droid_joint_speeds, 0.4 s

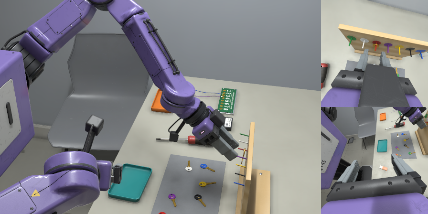R joints 111 67 81 122 129 70 -74, 381 -78 277, -18 81 -56, 98 18 -6, 94. L joints 138 27 18 106 47 28 -85, 641 252 132, 72 0 -69, 1 -100 0, 36. Torso joints 704. Camera 654 -720 827, -18 84 -51, 98 21 1

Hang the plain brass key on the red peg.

[0.00, 0.00, 0.00, -0.01, 0.00, 0.00, -0.01, 0.00, 0.42, 0.21, -0.16, 0.62, -0.31, 0.26, 0.12, 0.62, 0.001]
